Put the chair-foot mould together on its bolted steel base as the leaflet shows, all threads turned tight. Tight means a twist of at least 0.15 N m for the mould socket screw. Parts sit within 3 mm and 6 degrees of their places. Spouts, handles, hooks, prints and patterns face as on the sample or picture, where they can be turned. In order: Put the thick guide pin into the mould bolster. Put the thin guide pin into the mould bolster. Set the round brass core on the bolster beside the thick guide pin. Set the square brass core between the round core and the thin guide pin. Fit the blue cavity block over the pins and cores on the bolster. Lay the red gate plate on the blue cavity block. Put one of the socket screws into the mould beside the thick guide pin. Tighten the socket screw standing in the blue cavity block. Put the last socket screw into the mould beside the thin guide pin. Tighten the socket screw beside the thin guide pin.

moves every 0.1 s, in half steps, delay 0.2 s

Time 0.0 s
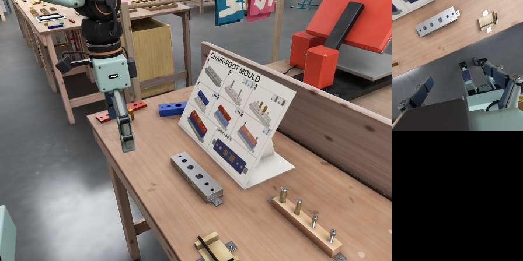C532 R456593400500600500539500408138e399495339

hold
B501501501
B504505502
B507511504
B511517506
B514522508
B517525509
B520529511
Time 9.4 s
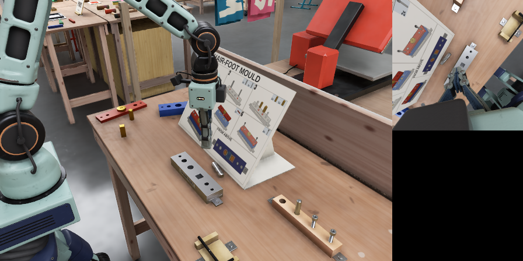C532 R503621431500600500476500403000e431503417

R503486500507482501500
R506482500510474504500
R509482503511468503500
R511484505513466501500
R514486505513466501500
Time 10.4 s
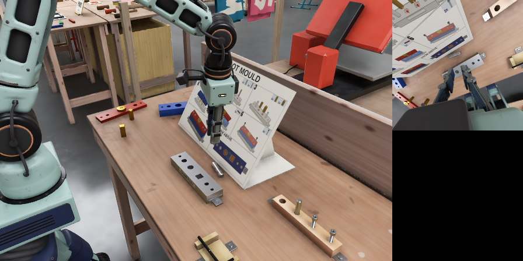C532 R509614432494598518527519406023e437504411

R521512504515466495500
R520516505515466495500
R517520505515466495500
R516522507517466494500
R511526503515468493500
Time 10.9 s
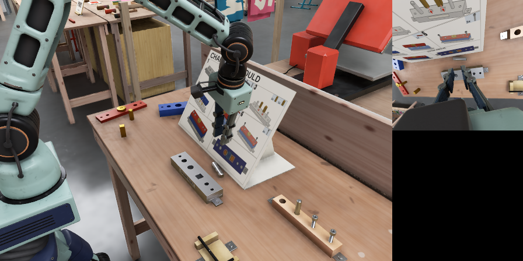C532 R515617434490595529557530423023e446508408

R507526501517468491500
R504526501517468491500
R501526501517468491500
R499524501517468491500
R496526499518470490500
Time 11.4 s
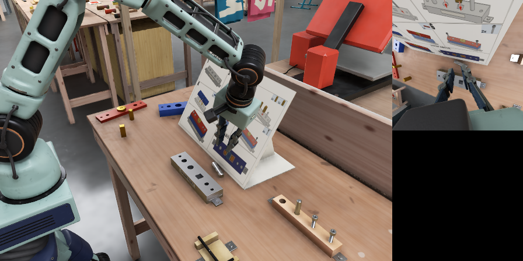C532 R517624435486591540579534450023e454513403

R494526500517470488500
R493526499518470487500e521516484
R494524500518470487500
R493526499518470487500
R493526499518472487500
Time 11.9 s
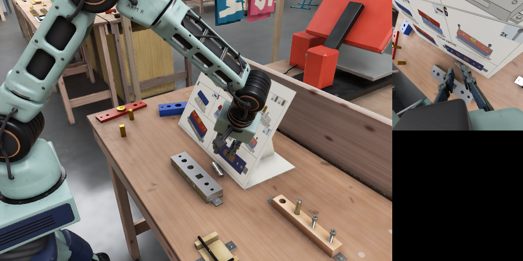C532 R516631435483585550593530481023e460517398

R493524499518474487500
R494522500517474485500
R494522500517476485500
R494520500517476485500
R496518499515478487500
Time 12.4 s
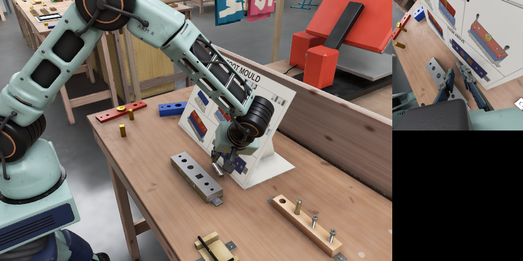C532 R514638434480578559598518510023e466523390

R499516499515480487500
R499514501514482488500
R499514501512486490500
R500510500508490491500
R499506499507492493500
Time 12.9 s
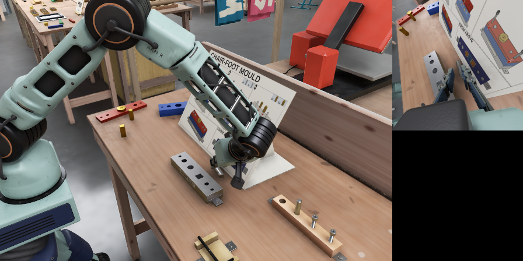C532 R513642435477572566596504529023e470528384

hold
hold
hold
R503514500
R506528497
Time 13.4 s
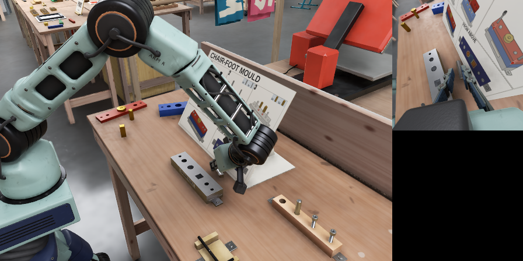C532 R513643434477571567594500533023e471529382

R504532498
R501524499
R500514500
hold
hold
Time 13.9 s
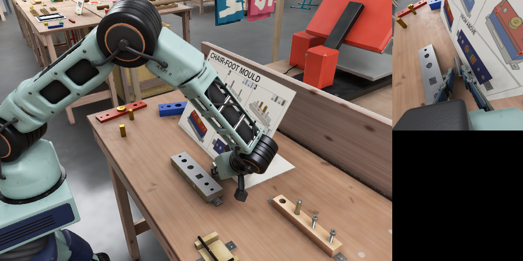C532 R514650434477570567594500533023e474534382

R500500500500500500477
hold
hold
hold
hold
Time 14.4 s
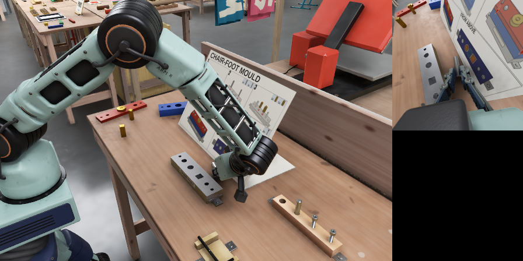C532 R514650434477570567594500533016e474534382

hold
hold
hold
R500486500497500500500
R500476500493500499500
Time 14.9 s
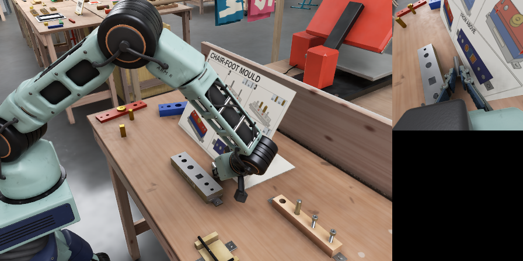C532 R514650434477570567595500533015e474534382

R500474500490500496500
R500478500487500496500
R496478502484500496500
R494476503480500495500
R492472503476500494500
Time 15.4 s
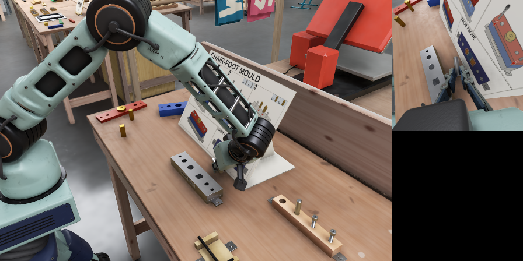C532 R514644434479577561595500532015e470528385

R492470506472500492500
R487468507469500492500
R485464510467500491500
R480464512466500490500
R476466513466500490500
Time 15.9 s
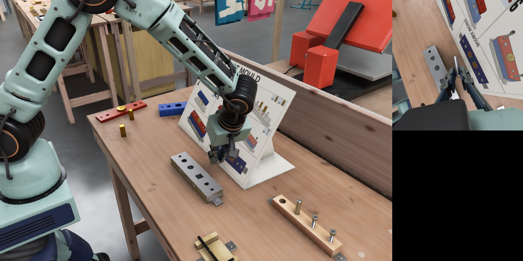C532 R511635436487592536595502532015e455513400

R476468516466500490500
R475470518466500490500
R472474518464500491500
R469476518464500491500
R469480521466502490500
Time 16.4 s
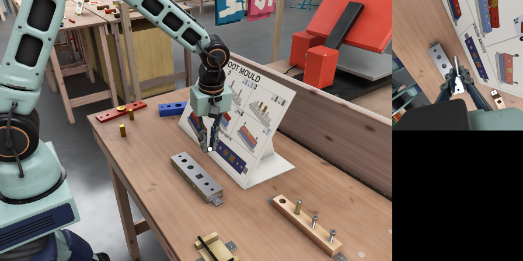C532 R503627440496600504595502531015e440506413

R468484522466502490500
R468488522464500488500
R468494522464500488500
R467500521466502490500
R468506519466502490500
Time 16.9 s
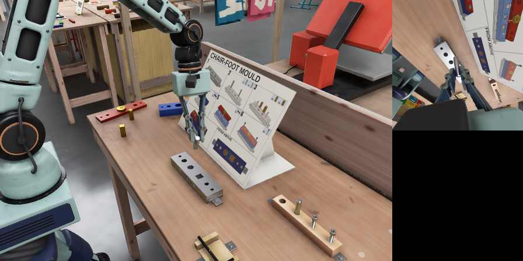C532 R494623446507595470596502529015e431506425

R471514519464500488500
R472520518466500490500
R479526513469500489500
R485526507471500489500
R492522503477502492500
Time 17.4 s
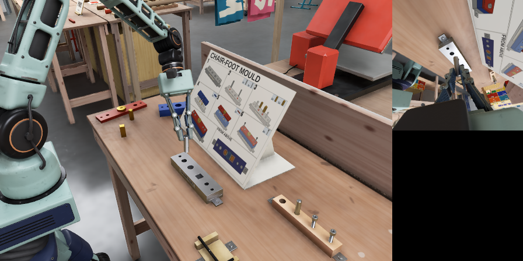C532 R487627450517579441596501528015e429515443

R496518502486502495500
R500510500494500497500
hold
hold
hold
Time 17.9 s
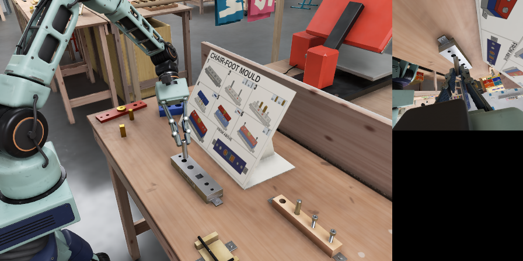C532 R486631451520571432596500527015e429522452

R497504497499500501500
R496508493
R497508494e495506509
R499506499e495506509
R499506501
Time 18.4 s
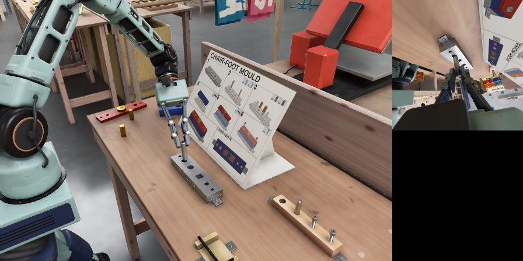C532 R485632450519570432596500527015e429522452

R500508500
R500510500
R500514500500500500500
R500522500
R501530499
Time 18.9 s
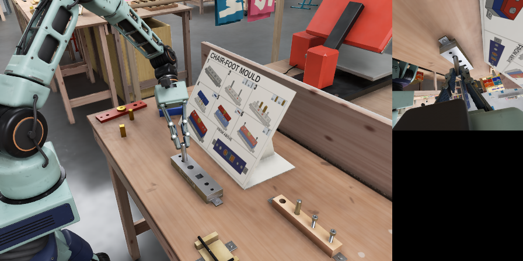C532 R485633450520570431596500527015e429523454

R501538499
R501544499
R503550497
R503556497
R506504503499500501500
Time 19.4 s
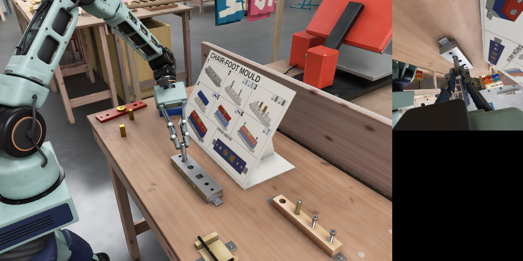C532 R485633451522567429596498527015e429525456

hold
hold
hold
hold
R501504499
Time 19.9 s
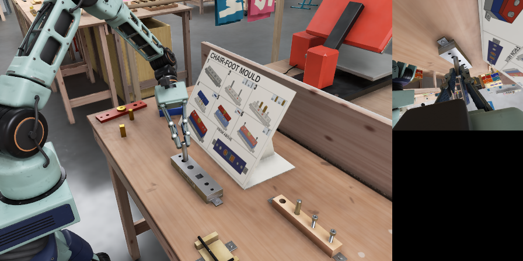C532 R485633451522566428596498527015e428526456

R500502497
R500500497
R500496497503500503500
R500492497504502504500
R500494497504502504500
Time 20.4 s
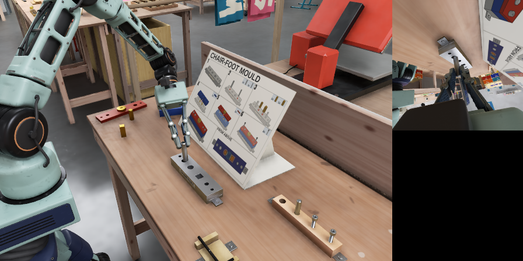C532 R485633451521567429596499527015e428525456

R499498499503502506500
R499500499503502506500
R500500497504502504500
hold
R500500500501500501500
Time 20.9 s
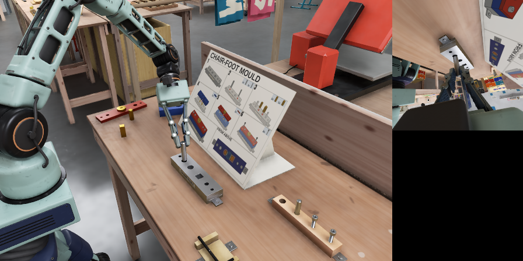C532 R485632450516571431597503525015e430523452

hold
hold
R499502501
R499504501497500500500
R500504503
R501506501
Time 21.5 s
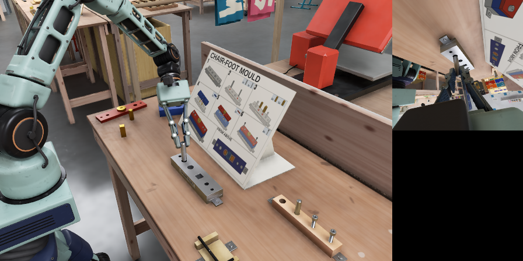C532 R485632450516571432597503525015e430523453

R500506500
R499508499
R499510499
R500512500
R500514500
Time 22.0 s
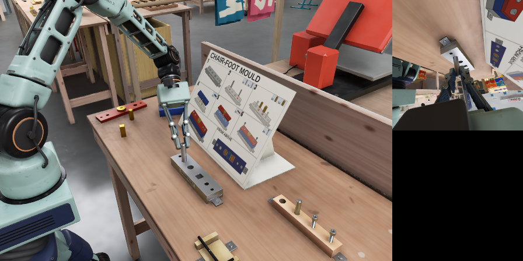C532 R485634450516570431597503525015e431524453

R500514500
hold
hold
R501516499
R501522499
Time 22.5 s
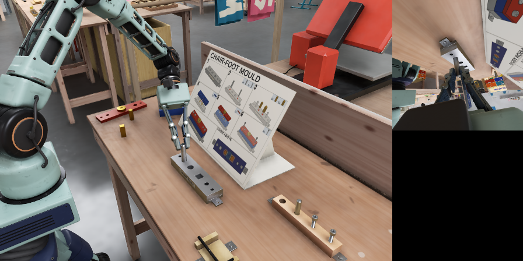C532 R485634450516570430597503525015e431525454

R501526499
R500528497
R500530497
R500530497
hold
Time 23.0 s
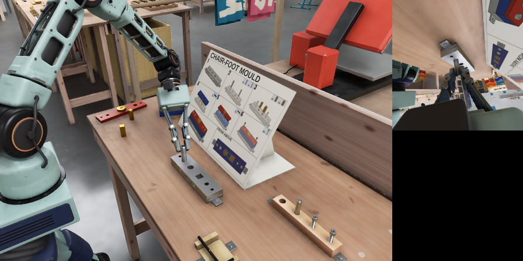C532 R485637450516569430597503525015e431526455

hold
hold
R501522499
R501524499
R500524497
hold
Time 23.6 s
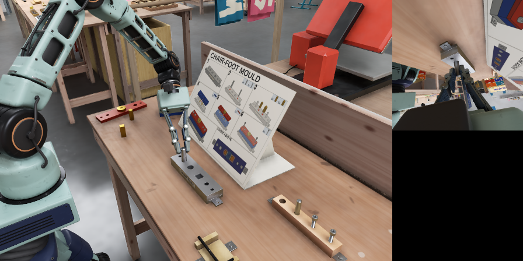C532 R485638450516569430597503525015e432527456

hold
R500514497
R500506497504500501511
R500504497
hold
hold
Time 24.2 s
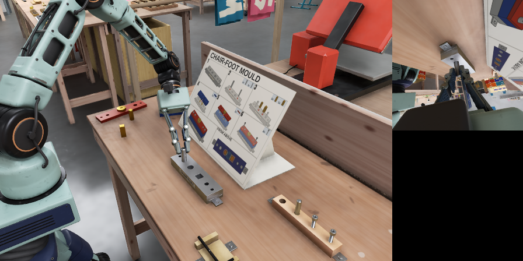C532 R485638450516570430597503525015e432527456

hold
hold
hold
hold
hold
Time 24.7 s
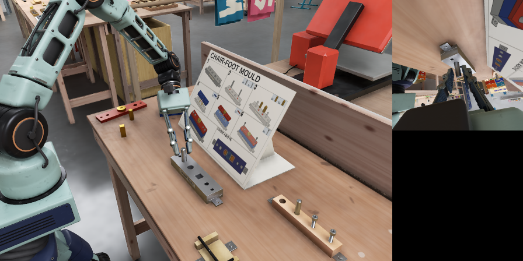C532 R485638450516570431597503525026e432526455

hold
R500480500
R503456500501500501503
R512438490507500501500
R528434477513500504500
R551446458518500504500
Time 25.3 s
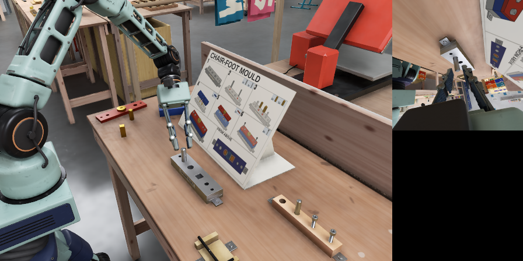C532 R486632450516572432597503526029e431524453

R569462442521500507500
R575478436521500507500
R578486436521500504500
R579490434521500504500
R580492433523500505500
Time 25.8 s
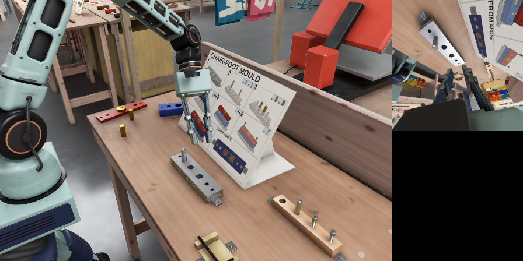C532 R504620434512585448597503526029e436511433

R579496432523500505500
R578500433523500505500
R578502433524500504500
R579504434523500502500
R580506433521500504500
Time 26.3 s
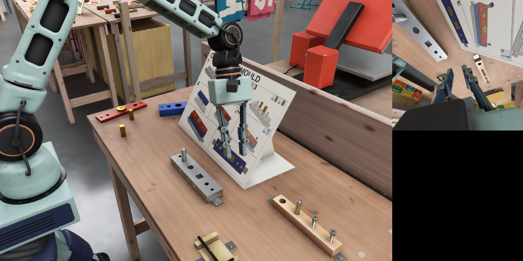C532 R526619416506595468596502526029e447512418

R580510436521500504500
R580512436521500504500e564542453
R581516439521500504500
R574528443521500504500
R562540452520500502500
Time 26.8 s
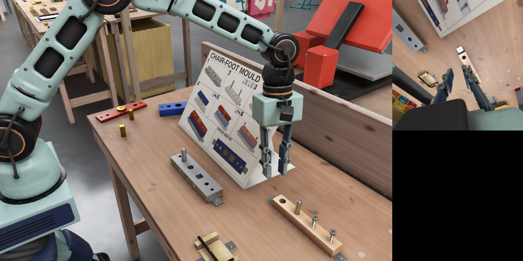C532 R548622398502599488596502526029e465523405

R539540471514500500500
R517534488508500500500
R504518498
hold
hold
